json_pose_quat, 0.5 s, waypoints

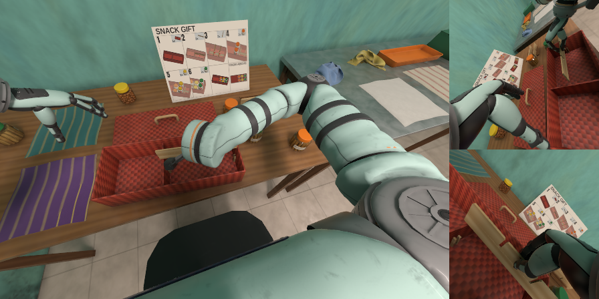R 388 -31 149, 6 0 -100, 100 -2 6, 0, tips 14 33 104, 17 43 105, 4 42 105. L 450 223 252, 0 0 -100, -57 82 0, 81, tips 13 10 103, 18 -89 104, 3 -90 105. Base. Head -17 52. Camera 134 -21 543, 48 -18 -86, -29 -96 4
{"right": {"position": [0.388, -0.031, 0.149], "rotation": [0.022, 0.714, 0.700, 0.022], "gripper": 0.000, "thumb": [0.014, 0.033, 0.104], "index": [0.017, 0.043, 0.105], "middle": [0.004, 0.042, 0.105]}, "left": {"position": [0.450, 0.223, 0.252], "rotation": [0.001, -0.301, 0.954, -0.001], "gripper": 0.081, "thumb": [0.013, 0.010, 0.103], "index": [0.018, -0.089, 0.104], "middle": [0.003, -0.090, 0.105]}, "base": [0.000, 0.000, 0.000], "head": [-0.300, 0.902]}

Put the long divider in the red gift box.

{"right": {"position": [0.387, -0.033, 0.133], "rotation": [0.030, 0.703, 0.710, 0.035], "thumb": [0.018, 0.066, 0.083], "index": [0.016, 0.020, 0.091], "middle": [0.004, 0.028, 0.097]}, "left": {"rotation": [0.001, -0.301, 0.954, 0.000]}}
